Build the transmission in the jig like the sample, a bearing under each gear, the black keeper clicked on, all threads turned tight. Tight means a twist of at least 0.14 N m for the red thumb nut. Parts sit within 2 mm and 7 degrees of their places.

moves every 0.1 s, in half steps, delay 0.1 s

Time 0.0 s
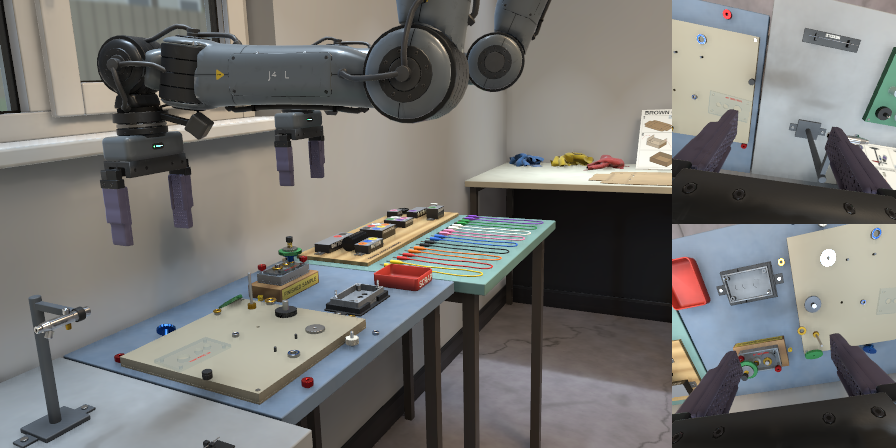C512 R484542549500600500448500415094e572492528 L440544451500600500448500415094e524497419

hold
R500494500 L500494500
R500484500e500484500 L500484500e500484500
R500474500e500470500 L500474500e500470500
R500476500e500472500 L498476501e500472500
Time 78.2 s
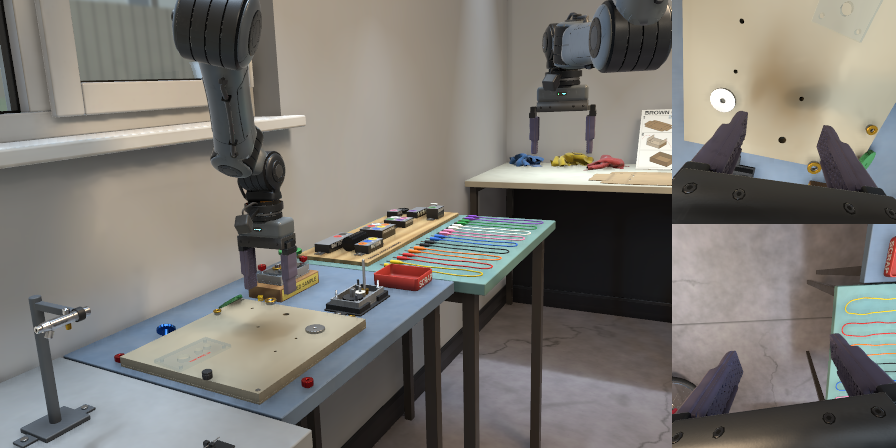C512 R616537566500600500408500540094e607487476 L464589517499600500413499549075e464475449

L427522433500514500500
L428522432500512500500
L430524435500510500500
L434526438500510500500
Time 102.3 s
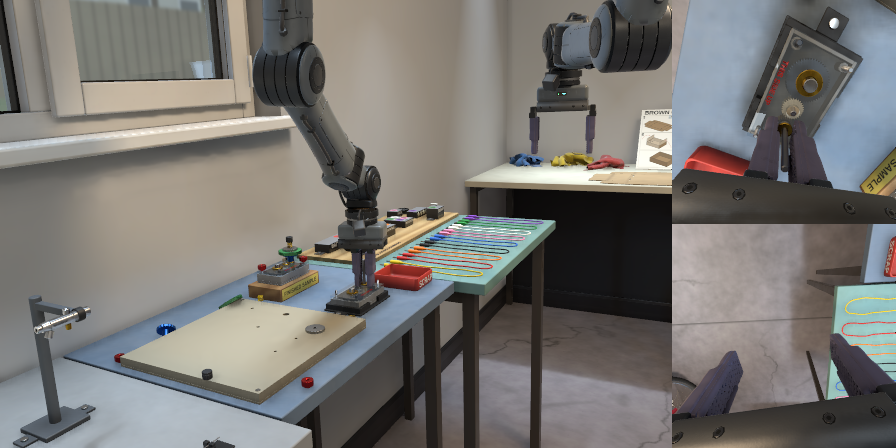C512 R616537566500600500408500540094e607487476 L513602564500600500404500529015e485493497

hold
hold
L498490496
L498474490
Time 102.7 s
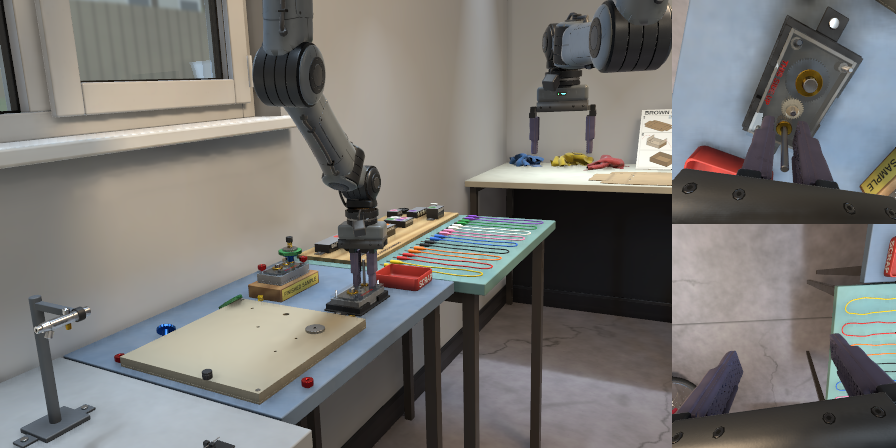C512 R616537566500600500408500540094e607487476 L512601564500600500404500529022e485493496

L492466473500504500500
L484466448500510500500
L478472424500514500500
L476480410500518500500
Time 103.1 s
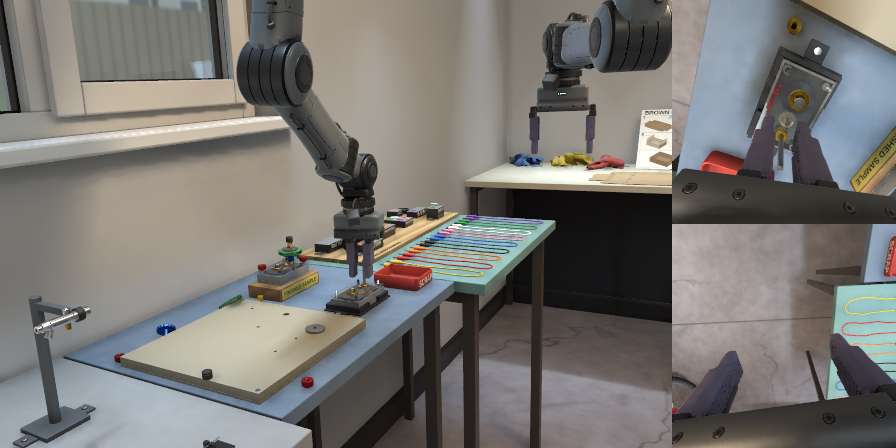C512 R616537566500600500408500540094e607487476 L509593553500600500406500535022e478491483

L474492411500520500500
L476506421500518500500
L482522438500516500500
L489542459500514500500
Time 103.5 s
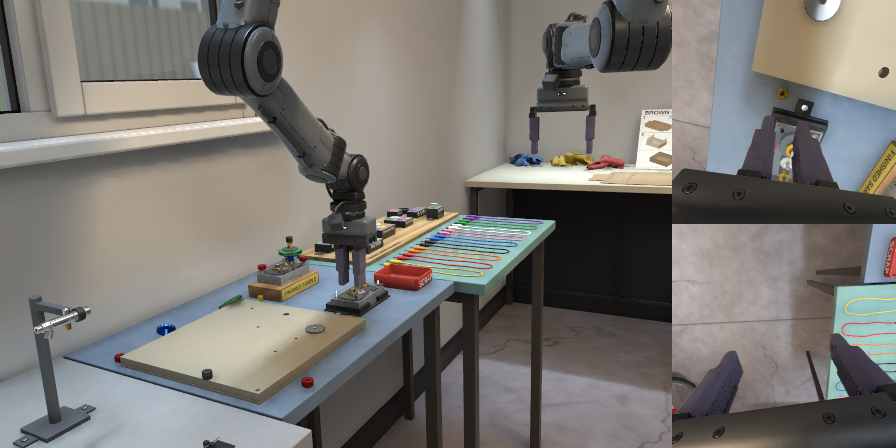C512 R616537566500600500408500540094e607487476 L505594536499600500412499548022e469487471

L494548478500510500500
L499540494500506500500
L499526498
L500512500
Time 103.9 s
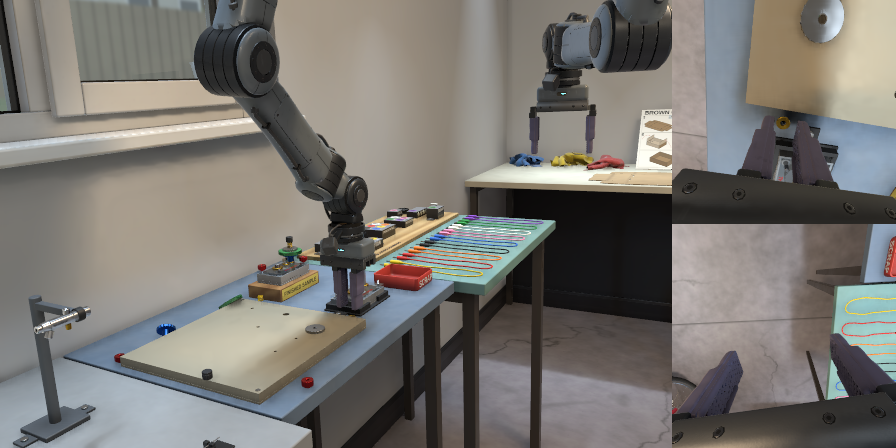C512 R616537566500600500408500540094e607487476 L504603533499600500415499552022e469488475

hold
hold
L499512498
L499522498
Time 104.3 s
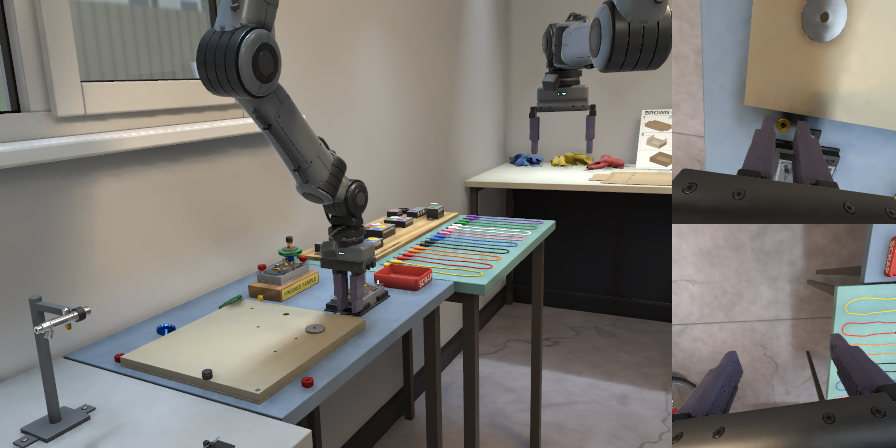C512 R616537566500600500408500540094e607487476 L504605533499600500415499552022e470488475

L502520499
L501512502
L500508500
L500506500
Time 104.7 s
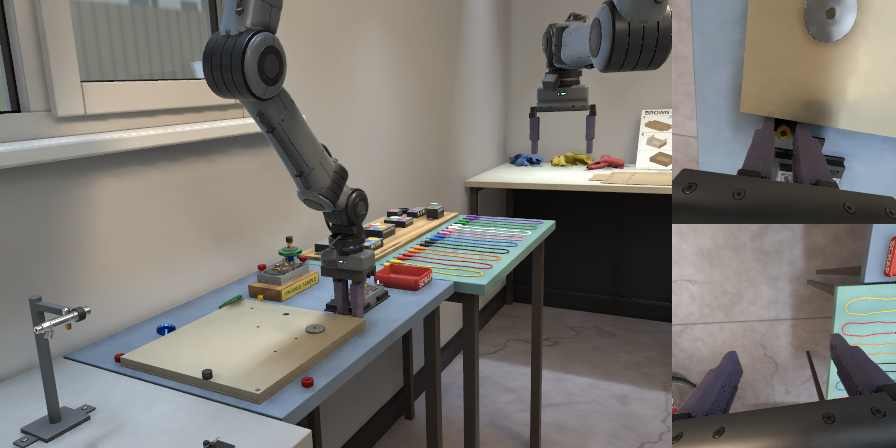C512 R616537566500600500408500540094e607487476 L504608533499600500415499552022e471489477

hold
hold
L500500500500500500478
hold
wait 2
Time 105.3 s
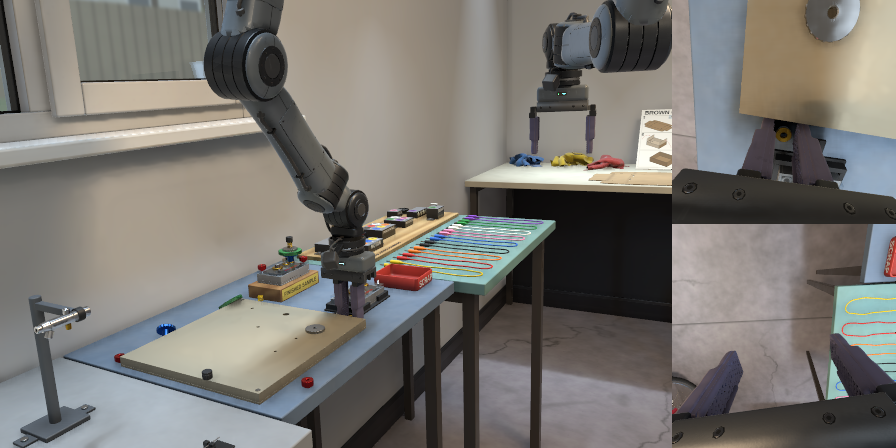C512 R616537566500600500408500540094e607487476 L504608533499600500415499552017e471489478

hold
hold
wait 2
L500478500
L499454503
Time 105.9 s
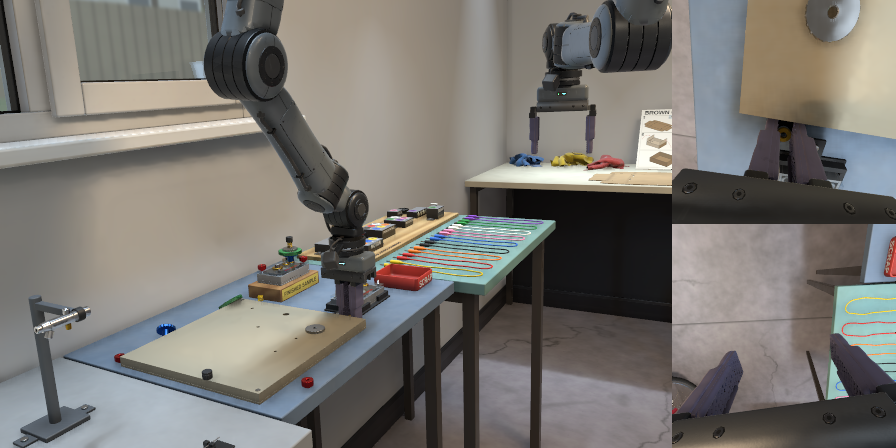C512 R616537566500600500408500540094e607487476 L504606533499600500415499552015e471489477

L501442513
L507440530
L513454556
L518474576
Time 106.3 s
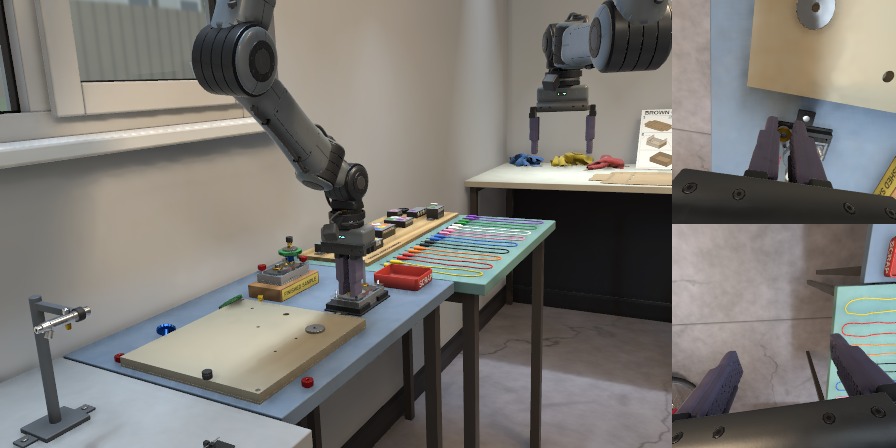C512 R616537566500600500408500540094e607487476 L505594539499600500415499552015e469488475

L520494590
L519510588
L514522564
L509526533
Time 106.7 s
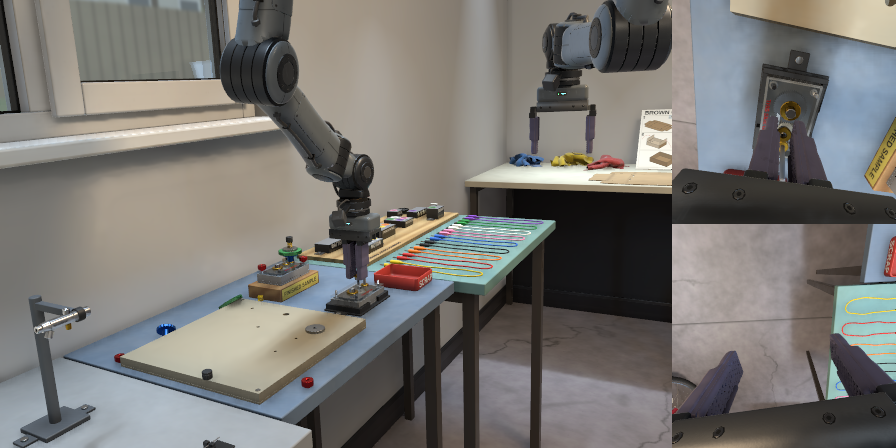C512 R616537566500600500408500540094e607487476 L509596557499600500415499552015e477492489

L502518510
hold
hold
L500500500
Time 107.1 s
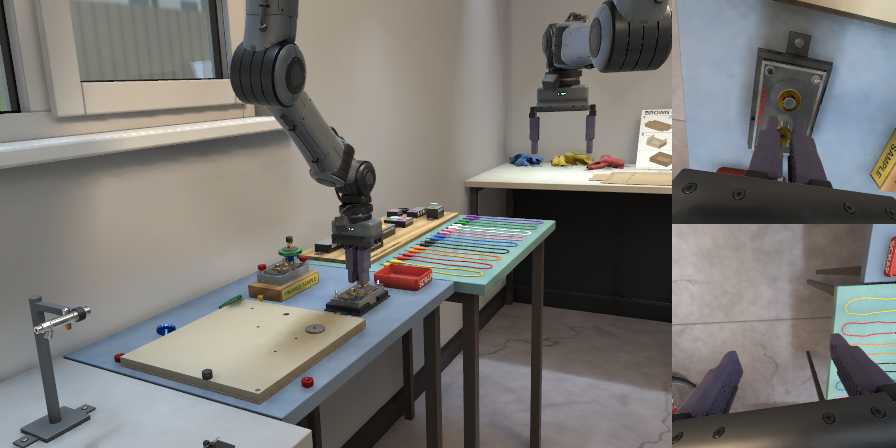C512 R616537566500600500408500540094e607487476 L509598559499600500415499552015e478492492

hold
L501504502
L501508502
L501508502
L500508500
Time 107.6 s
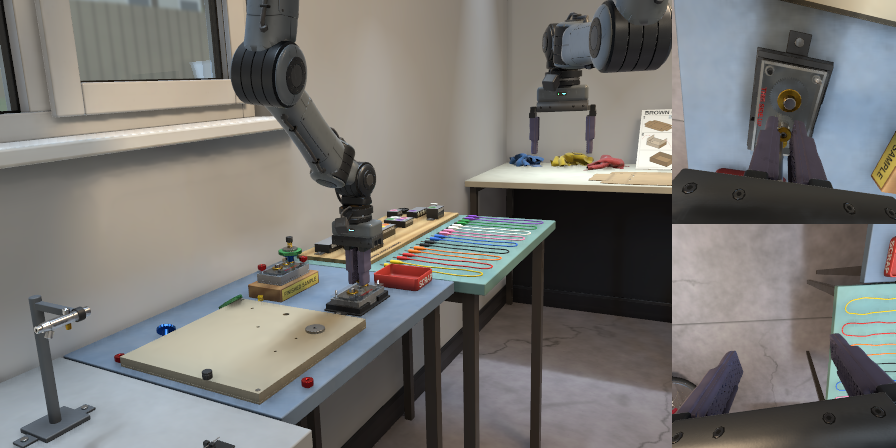C512 R616537566500600500408500540094e607487476 L510599559499600500415499552015e478492493

L500506500
L500504500
hold
hold
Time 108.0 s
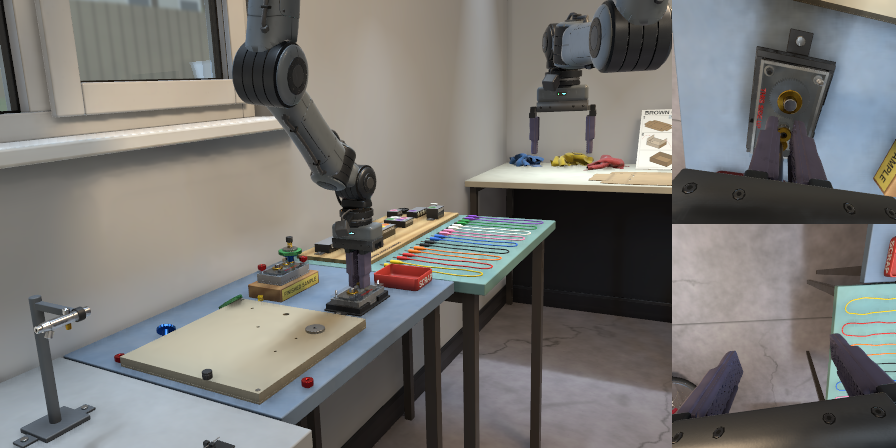C512 R616537566500600500408500540094e607487476 L510600559499600500415499552015e478492493

hold
L500504500
L500506500
L500506500
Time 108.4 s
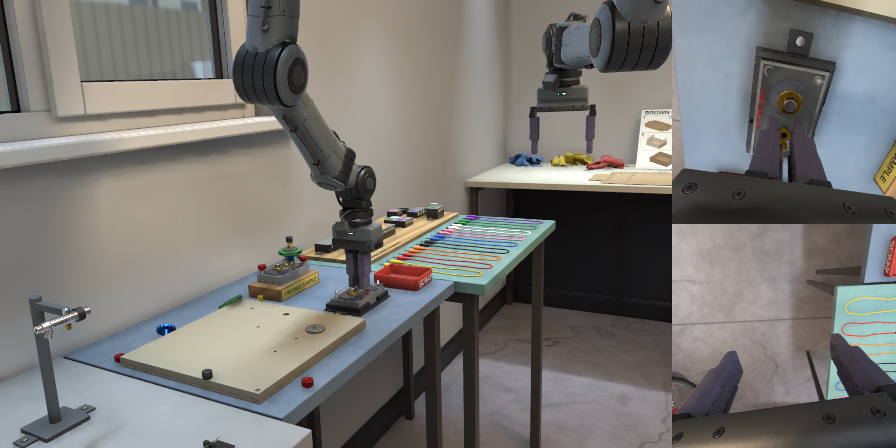C512 R616537566500600500408500540094e607487476 L509601559499600500415499552015e478492494

hold
hold
L500500500
L501488502
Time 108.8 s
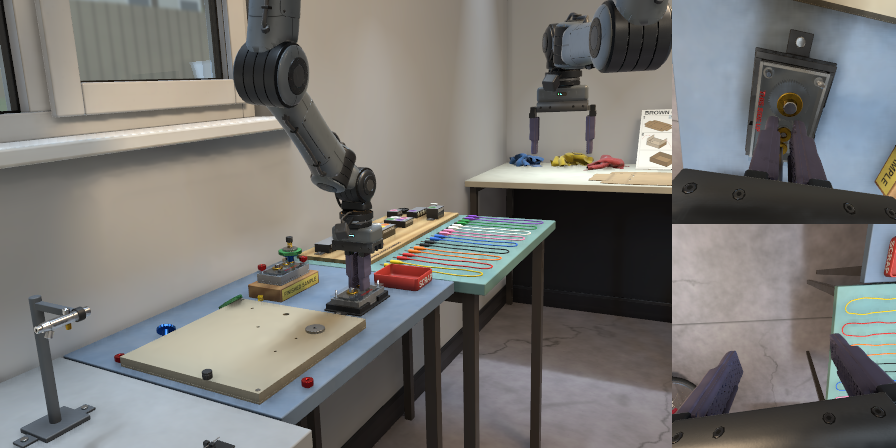C512 R616537566500600500408500540094e607487476 L510601559499600500415499552015e478492494

L500490500
hold
hold
hold
L500504500
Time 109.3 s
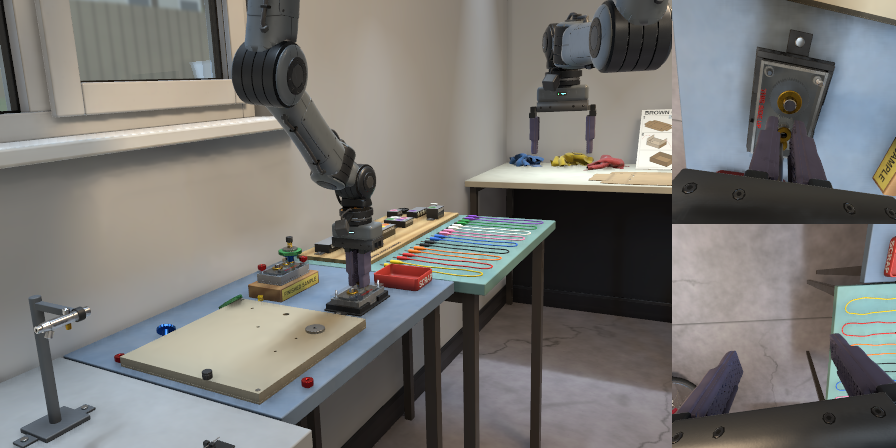C512 R616537566500600500408500540094e607487476 L509600559499600500415499552015e478492493

L500508500
L500508500
L500506500
hold
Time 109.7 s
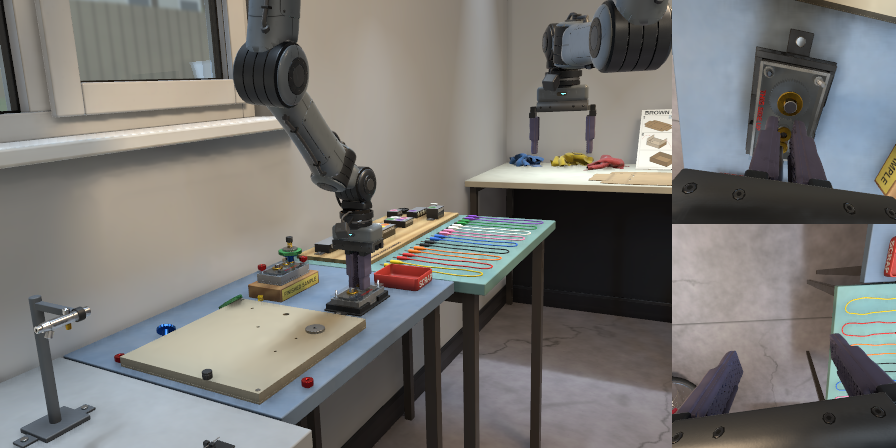C512 R616537566500600500408500540094e607487476 L510601559499600500415499552015e479492494

hold
hold
L500500500500500500510
L500500500500500500507
hold
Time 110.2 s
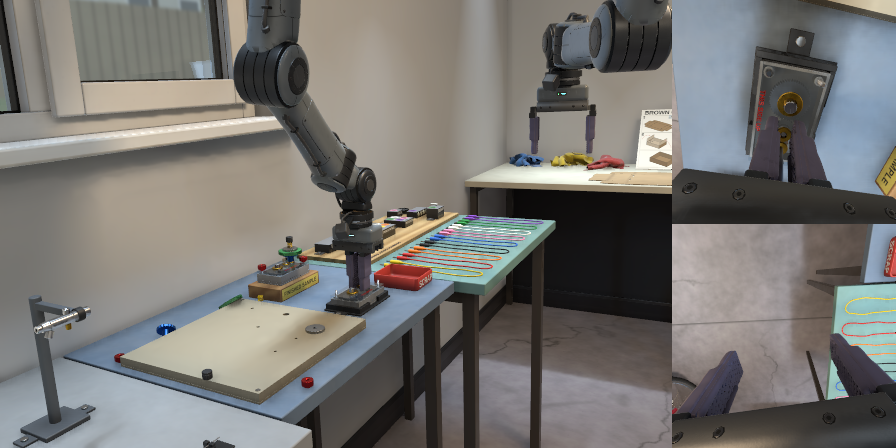C512 R616537566500600500408500540094e607487476 L510601559499600500415499552018e479492494

hold
L499490498
L497470495
L493460477500498500500
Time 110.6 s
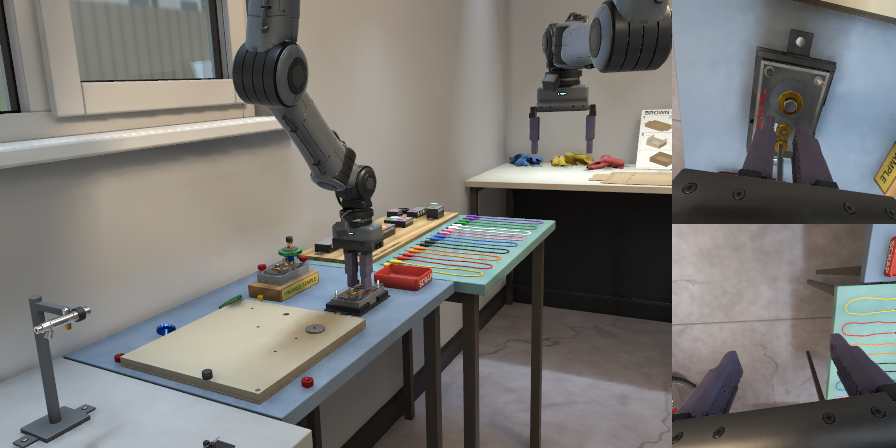C512 R616537566500600500408500540094e607487476 L509598558499600500415499552022e477492491

L488462455500496500500
L482476429500490500507
L477492409500484500500
L475502399500482500500
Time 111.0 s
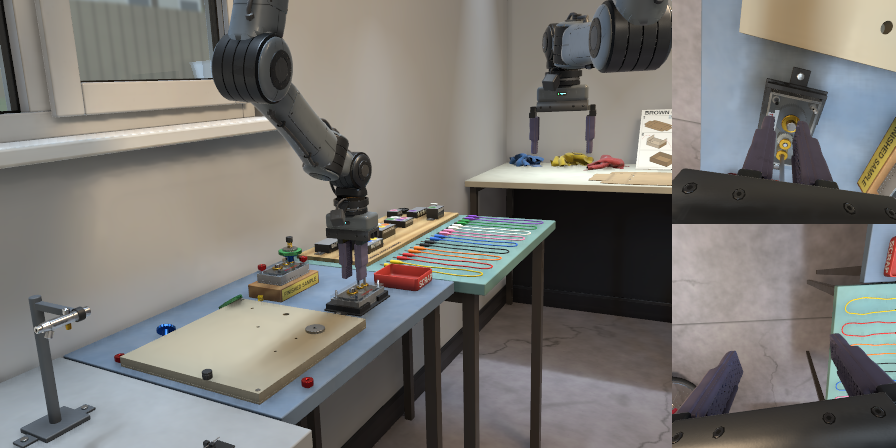C512 R616537566500600500408500540094e607487476 L506593544499600500411499546028e472489476

L474508397500482500500
L474510397500482500500
L474512397500482500500
L472512398500480500500
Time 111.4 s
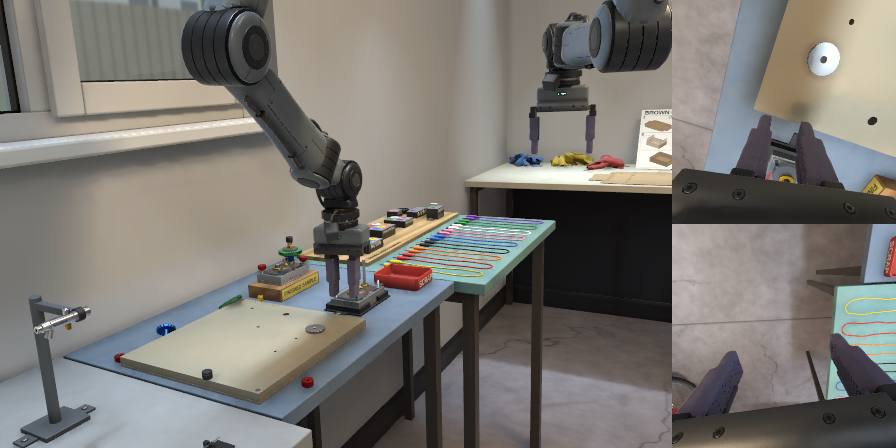C512 R616537566500600500408500540094e607487476 L500595521499600500406499533029e466482459

L472510398500480500500
L474510397500482500500
L474510397500482500500
L474510397500482500500
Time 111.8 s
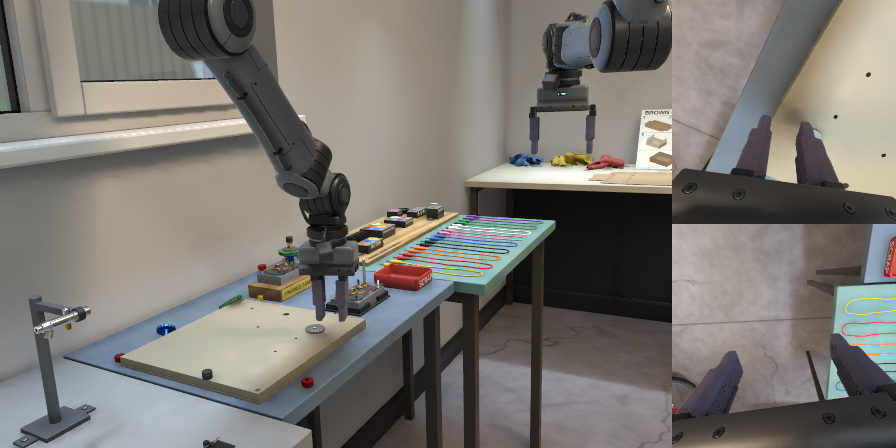C512 R616537566500600500408500540094e607487476 L494597498499600500402499518029e465474446

L474510397500482500500
L473512400500482500500
L475514404500484500500
L479514422498490501500
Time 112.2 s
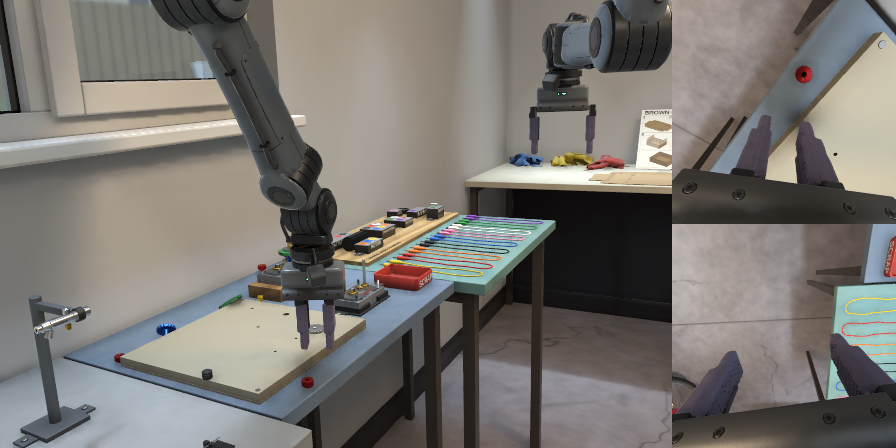C512 R616537566500600500408500540094e607487476 L489600475500600500400500505029e466466436

L486514447
L494512472500498500500
hold
hold
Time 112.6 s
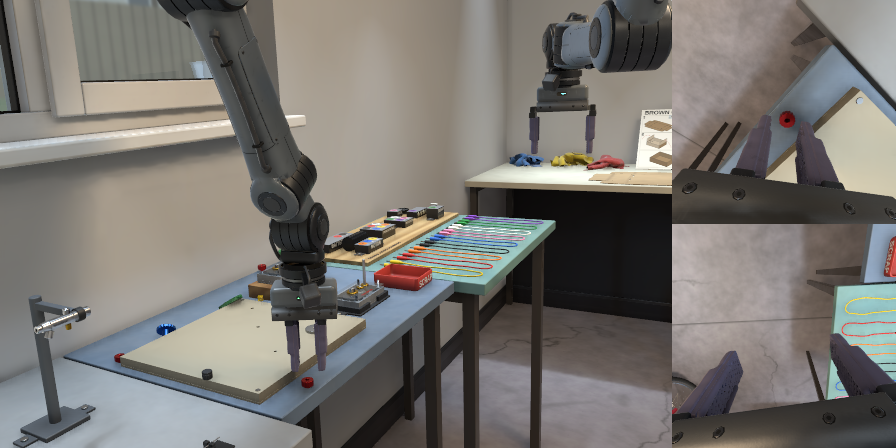C512 R616537566500600500408500540094e607487476 L487602467499600500400499503029e467465435

hold
L500500500
L500502500
L497516499
L493528499
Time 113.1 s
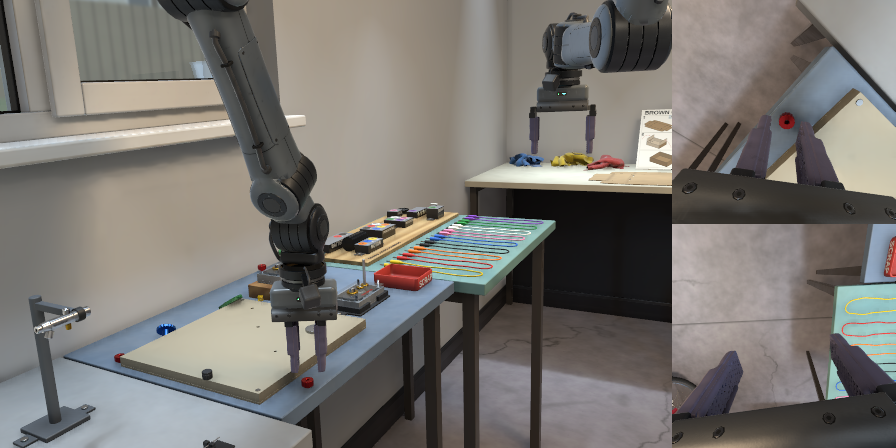C512 R616537566500600500408500540094e607487476 L486603467499600500400499503029e467466436

L496526500
L498518501
L500510500
L500506500
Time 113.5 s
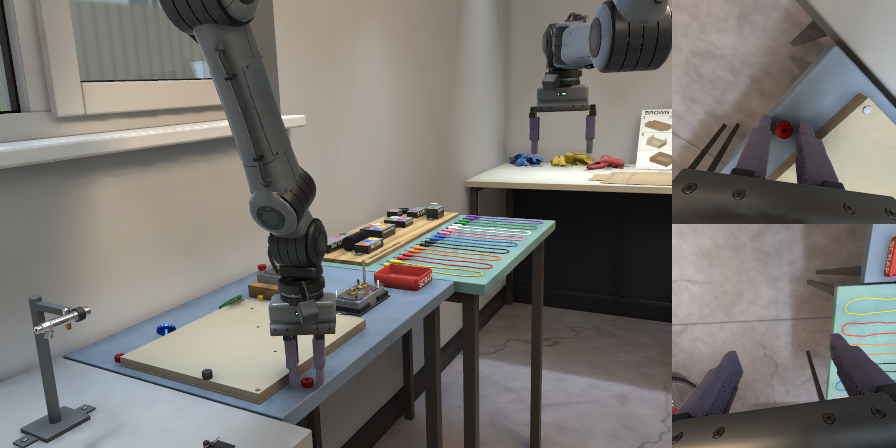C512 R616537566500600500408500540094e607487476 L486608467499600500400499503029e468469438

hold
hold
L500500500500500500471
hold
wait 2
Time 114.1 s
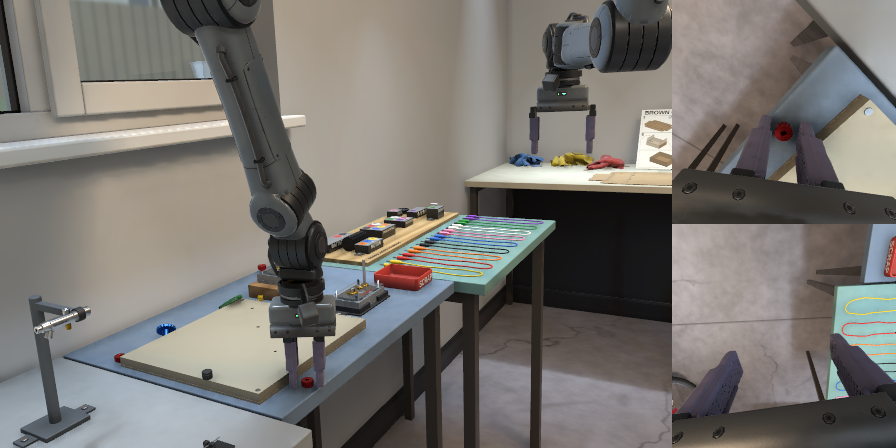C512 R616537566500600500408500540094e607487476 L486608467499600499400499503029e468469439

hold
hold
hold
hold
L502480504
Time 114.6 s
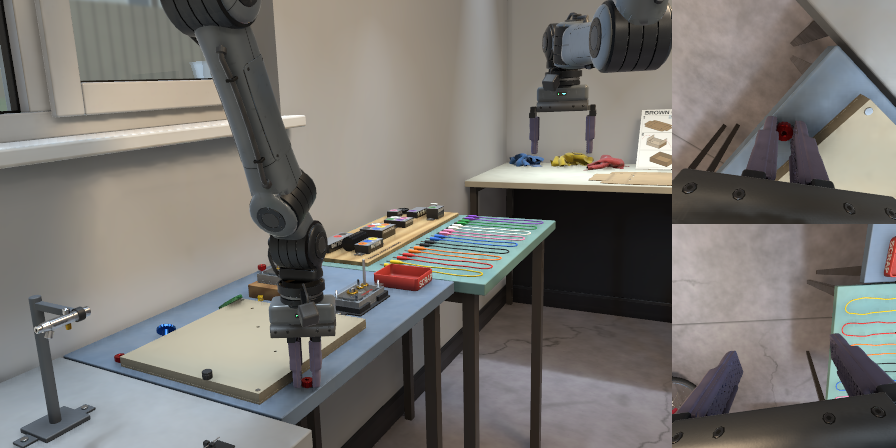C512 R616537566500600500408500540094e607487476 L486608467499600499400499503017e468469439

L502460510500498500500
L502454528500490500500
L507458552500482500500
L511468570500474500500
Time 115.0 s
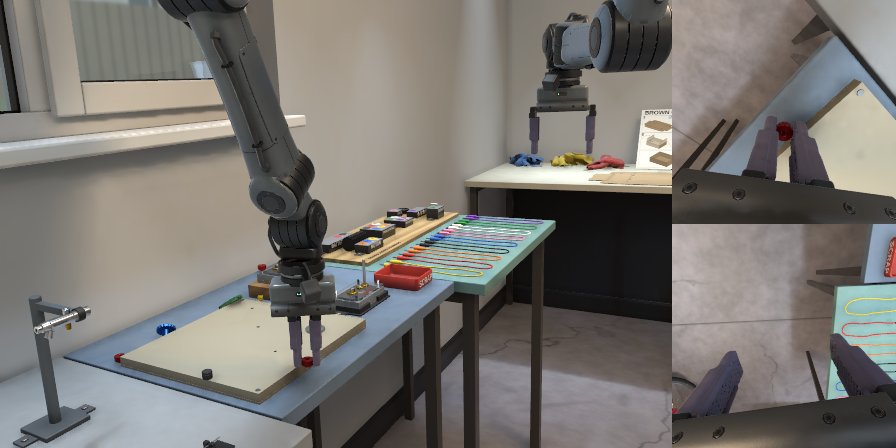C512 R616537566500600500408500540094e607487476 L487599474499600499400499495017e467465435

L513480576500466500500
L512490578500464500500
L513494580500464500500
L511494581500464500500
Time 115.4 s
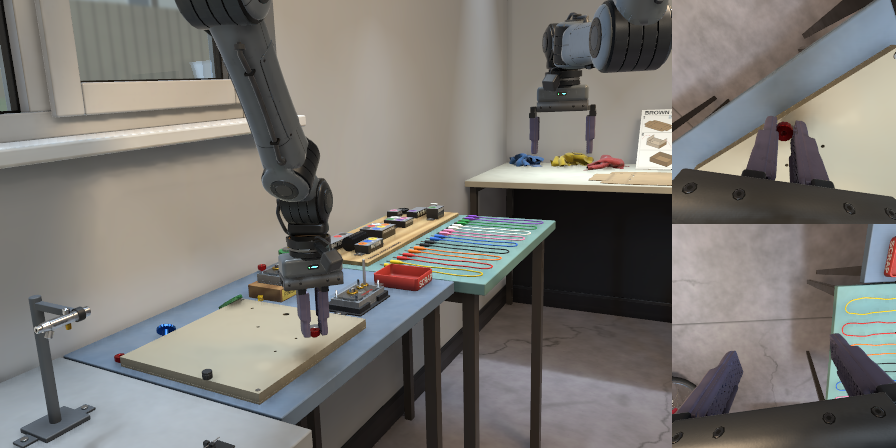C512 R616537566500600500408500540094e607487476 L489596491500600499405499469017e474470437

L513494580500464500500
L512494578500464500500
L512494578500464500500e524532537
L512494578501464502500e511532543
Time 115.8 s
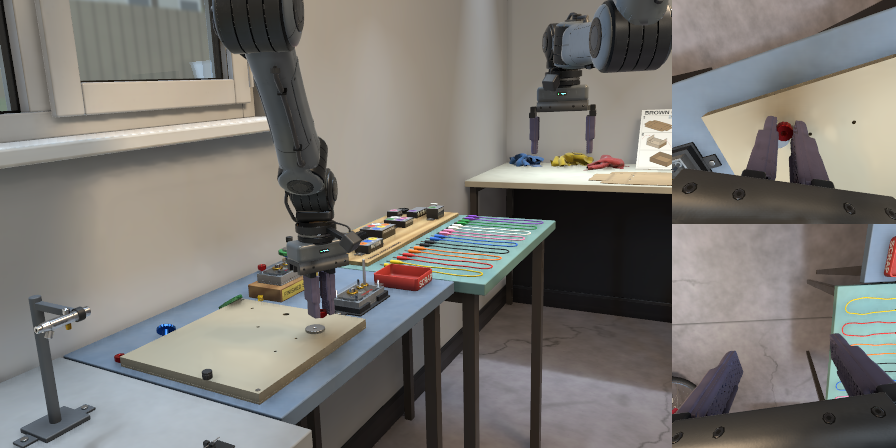C512 R616537566500600500408500540094e607487476 L492594509500600499418500443017e482477444

L509494580501466502500e519532546
L513496580500466500500e533530547
L513496580500464500500e536530549
L510494579500464500500e533528553
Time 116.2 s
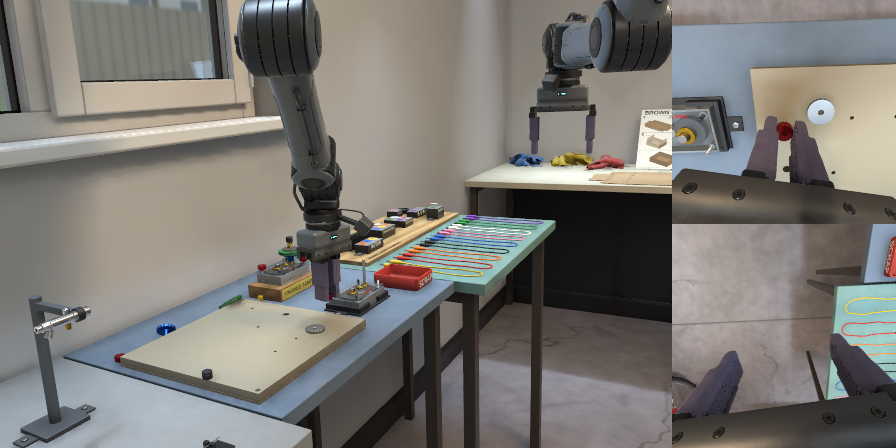C512 R616537566500600500408500540094e607487476 L494593527500600499436499423016e488484455

L510494579500464500500
L513496580500468500500
L513498580500474500500
L507502563500484500500
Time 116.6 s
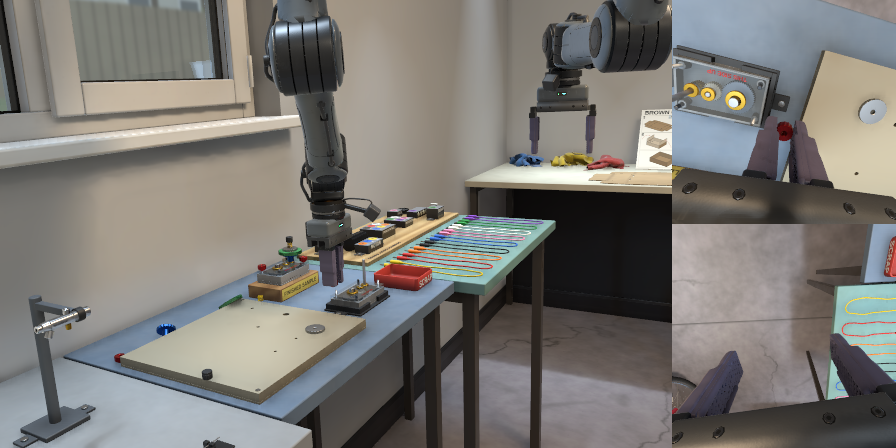C512 R616537566500600500408500540094e607487476 L497592545501600499457499410016e495489469

L504508542501492502500
L504506518
L502502504
hold
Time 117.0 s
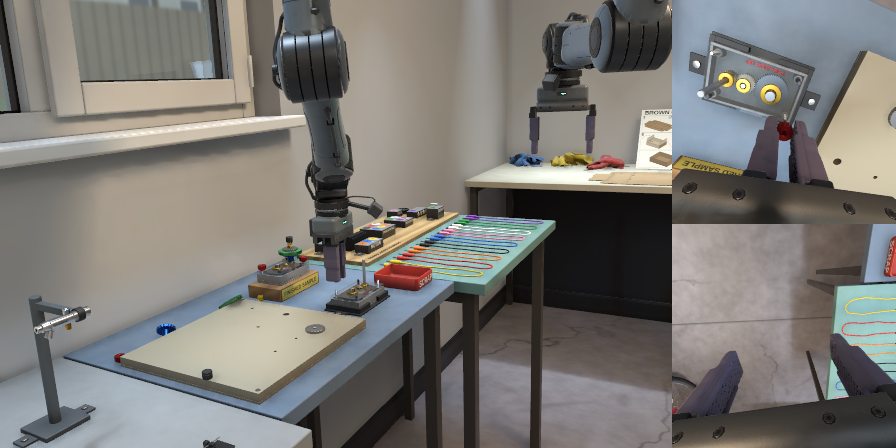C512 R616537566500600500408500540094e607487476 L498593551500600499460499408016e495491474

hold
hold
L498510501
L498520501
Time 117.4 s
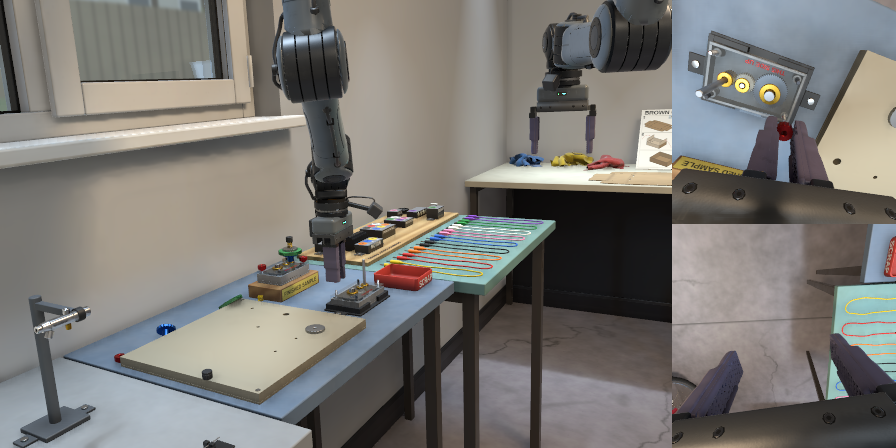C512 R616537566500600500408500540094e607487476 L497594550500600499460499408016e495491475

L498518501
L500512500
L500512500
L500512500
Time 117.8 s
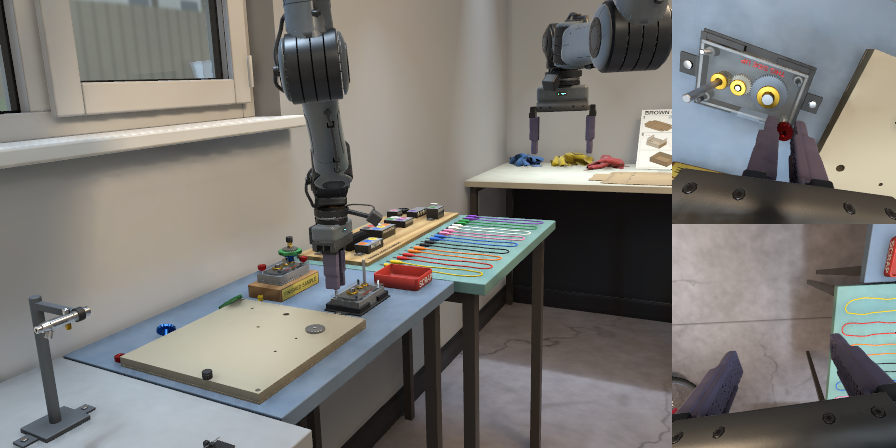C512 R616537566500600500408500540094e607487476 L497598551500600499460499408016e496491477

L500508500
L500510500
hold
hold
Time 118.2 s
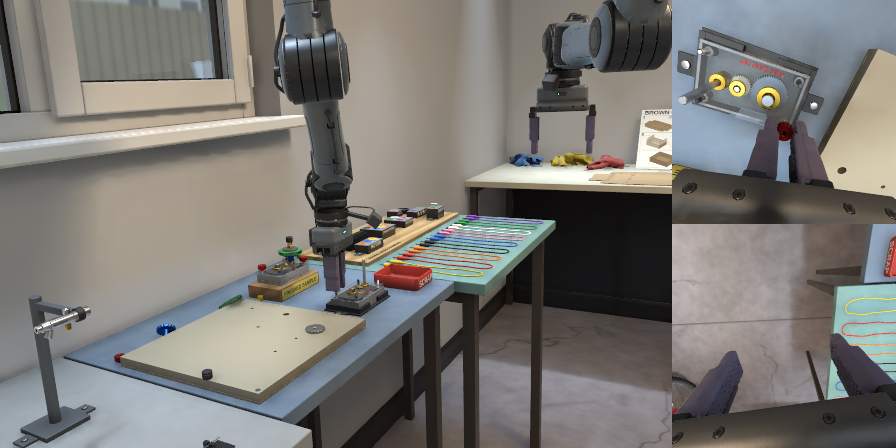C512 R616537566500600500408500540094e607487476 L497599551500600499460499408017e496491478

hold
hold
L502500499500508500500
L502500499500546500500
L500500500499586498500
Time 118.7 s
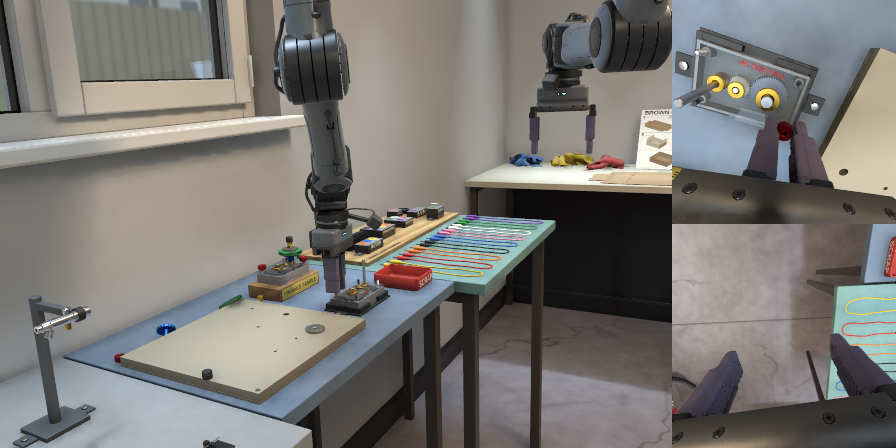C512 R616537566500600500408500540094e607487476 L497599551500600499453499412016e493491477

L498500501499604498500
L500500500500608500500e423498518
L500500500500608500500
L500500500499606498500
